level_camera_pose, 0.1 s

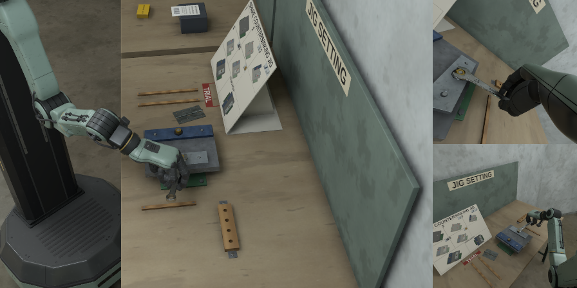R -125 1130 1002, 23 96 -16, 96 -25 -11, 11, tips 19 45 148, 30 74 150, 7 75 151, -13 52 68. Base. Camera 1223, 0 70 72, 100 0 0
R469783500523596484596475489011t500500500i500500500m500500500r500500500 B500500500

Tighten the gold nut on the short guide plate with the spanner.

R465784501521596482595475481000t504520493i498483493m499480491
